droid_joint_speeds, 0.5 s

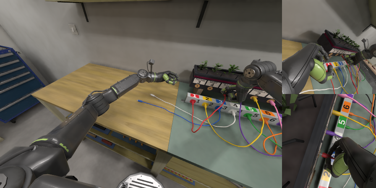R joints 84 52 -73 73 69 -90 137, 611 -392 112, 47 40 -78, -24 -80 -55, 2, tips 18 35 106, 18 58 107, 6 45 63, -10 43 56, -22 42 51. L joints 69 12 -62 55 128 -40 13, 609 -114 177, -36 -91 -22, -93 37 -1, 9, tips 18 -30 106, 18 -64 108, 6 -43 74, -10 -40 66, -21 -39 59. Torso joints 391. Base. Camera 106 14 506, 72 15 -68, 20 -98 0

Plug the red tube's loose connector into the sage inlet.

[0.00, -0.02, 0.00, -0.03, 0.00, 0.00, -0.01, 1.00, 0.000, 0.005, -0.004, 0.002, -0.007, -0.004, 0.000, 0.000, 0.000, 0.000, 0.000, 0.000, 0.000, 0.000, 0.000, 0.00, -0.01, 0.00, -0.01, 0.00, -0.01, -0.01, 0.90, 0.000, 0.000, 0.000, 0.000, 0.000, 0.000, 0.000, 0.000, 0.000, 0.000, 0.000, 0.000, 0.000, 0.000, 0.000, 0.000, 0.000, 0.000, 0.000]
